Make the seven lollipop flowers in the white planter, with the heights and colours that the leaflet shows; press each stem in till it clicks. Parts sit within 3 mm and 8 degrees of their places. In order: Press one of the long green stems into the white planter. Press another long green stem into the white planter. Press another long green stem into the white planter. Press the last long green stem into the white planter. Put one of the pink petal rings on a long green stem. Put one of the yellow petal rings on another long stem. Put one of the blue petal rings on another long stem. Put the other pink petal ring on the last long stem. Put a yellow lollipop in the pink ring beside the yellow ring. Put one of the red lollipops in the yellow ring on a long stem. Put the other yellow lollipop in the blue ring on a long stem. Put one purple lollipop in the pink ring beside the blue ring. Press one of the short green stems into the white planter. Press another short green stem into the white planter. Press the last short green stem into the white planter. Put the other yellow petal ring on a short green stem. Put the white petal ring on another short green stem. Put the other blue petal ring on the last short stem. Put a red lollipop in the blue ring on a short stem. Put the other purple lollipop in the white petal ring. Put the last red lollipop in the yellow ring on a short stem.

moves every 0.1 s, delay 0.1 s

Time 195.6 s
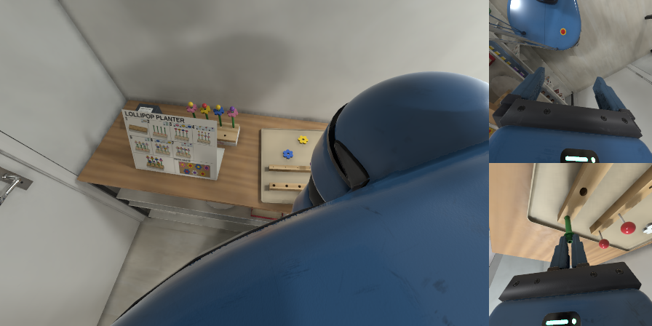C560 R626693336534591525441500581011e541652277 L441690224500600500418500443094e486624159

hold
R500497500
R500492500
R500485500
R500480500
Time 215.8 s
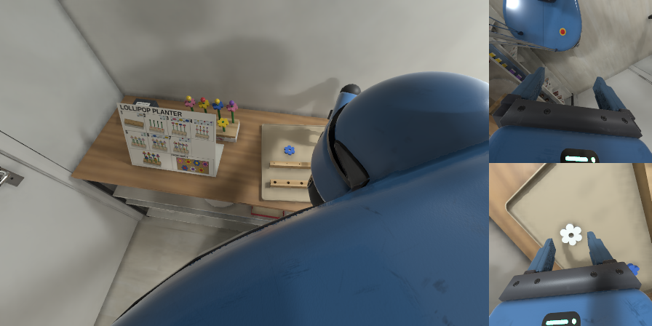C560 R611690403507600496456500410063e570619336 L441692224500600500418500443094e486624159

R500515500e499522499 L500515500e500520500
R500508500e499516499 L500508500e500514500
hold
hold
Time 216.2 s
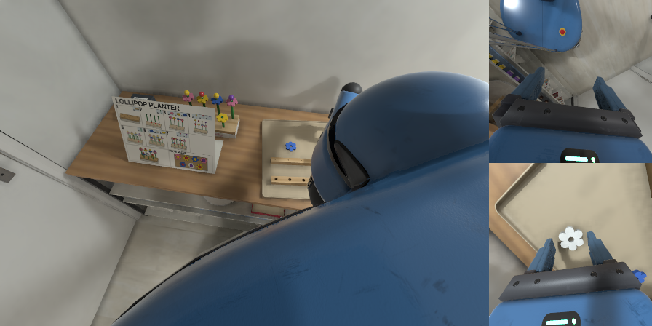C560 R611688403508600496456500410063e570620335 L441689224500600500418500443094e486624158

R500500499
hold
hold
R500506500
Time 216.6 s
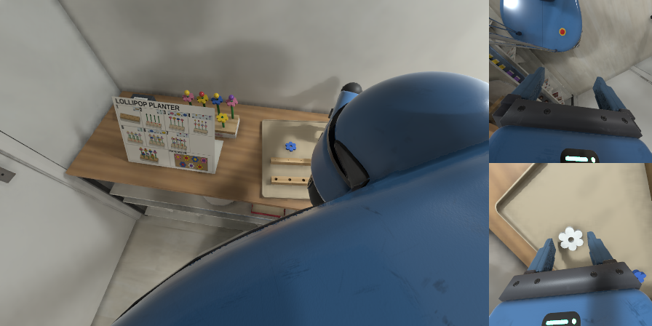C560 R611688403507600496456500410063e570620335 L441690224500600500418500443094e485624158

R500512500
R500514500
R500513500
R500510500
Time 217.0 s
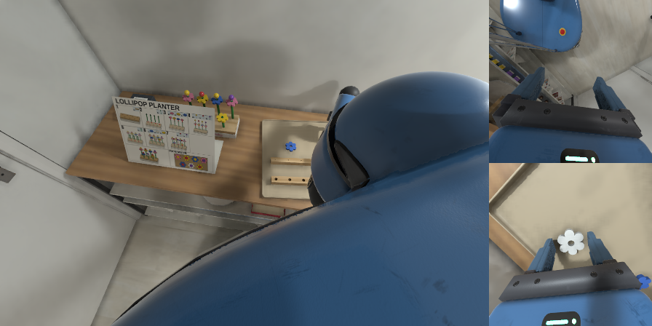C560 R611694403507600496456500410063e570618336 L441690224500600500418500443094e485624158

R500506500
hold
hold
R500500500500501500460
R500500499500500500460
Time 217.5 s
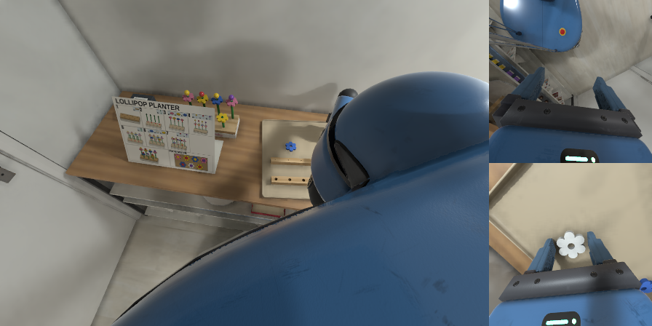C560 R611696403507600496456500410063e571617337 L441690224500600500418500443094e485624158

R500500500500500500460
R500500500500500500460
R500500500500500500490
R500496500500500500490
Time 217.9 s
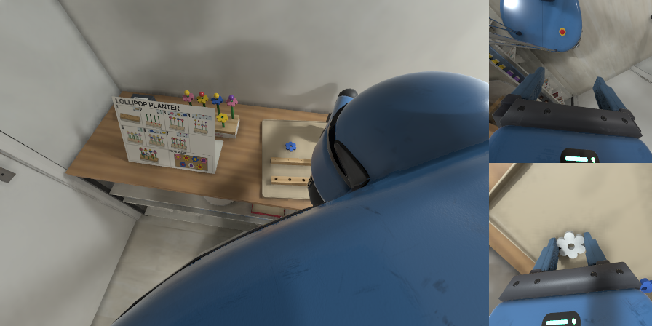C560 R611696403507600496456500410050e571617337 L441690224500600500418500443094e485624159

R500491500500500500490
R497483501500501500500
R493475502500502501500
R483466506501505503500
